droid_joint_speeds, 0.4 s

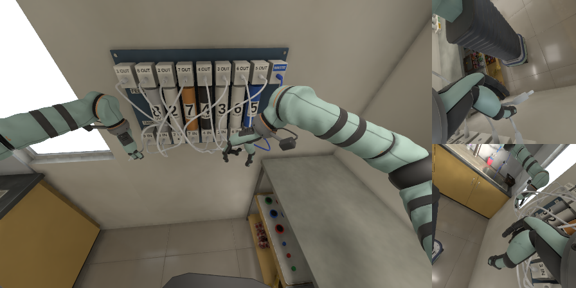R joints 74 49 -48 112 123 -86 23, 390 -33 1194, -8 2 -100, 20 98 0, 32, tips 12 8 104, 13 69 105, 6 37 62. L joints 73 78 -68 92 -101 95 38, 491 352 1115, 49 18 -85, 61 63 49, 25, tips 13 -20 105, 18 -58 106, 3 -58 105. Torso joints 360. Base. Head 4 38. Camera 95 7 1502, 77 5 -64, 7 -100 0

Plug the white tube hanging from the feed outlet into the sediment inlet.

[0.00, 0.00, 0.00, 0.00, 0.00, 0.00, 0.00, 0.60, 0.000, 0.000, 0.000, 0.000, 0.000, 0.000, 0.000, 0.000, 0.000, -0.04, -0.07, -0.02, -0.09, -0.01, -0.05, -0.03, 0.69, 0.000, 0.000, 0.000, 0.000, 0.000, 0.000, 0.000, 0.000, 0.000, 0.000, 0.000, 0.000, 0.000, 0.00, 0.00]
